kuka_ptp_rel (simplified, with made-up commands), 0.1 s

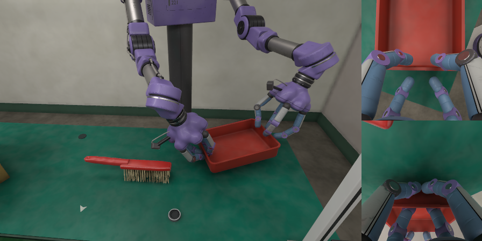R joints 44 4 46 66 -110 -100, 724 -174 803, 1 47 -88, -69 65 33, 8, tips 0 -14 179, 13 0 177, -1 14 180, -14 0 178. L joints 53 -6 39 57 -111 81, 744 74 853, -3 -42 -91, -76 -58 29, 52, tips 0 36 179, 36 0 179, 0 -36 179, -36 0 179. Camera 1192 -414 1301, -78 27 -57, 33 94 -2

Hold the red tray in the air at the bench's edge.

R: PTP_REL {A1 -0.03, A2 0.03, A3 0.05, A4 0.05, A5 -0.03, A6 0.01}
R: GRIP(0.0)
L: PTP_REL {A1 0.18, A2 -0.17, A3 -1.25, A4 -0.97, A5 1.50, A6 -0.95}
L: GRIP(42.7)
L: SET_thumb({thumb_x 0.0, thumb_y -1.6, thumb_z 0.0})
L: SET_index({index_x -1.8, index_y 0.0, index_z 0.0})
L: SET_middle({middle_x 0.0, middle_y 1.7, middle_z 0.0})
L: SET_ring({ring_x 1.7, ring_y 0.0, ring_z 0.0})
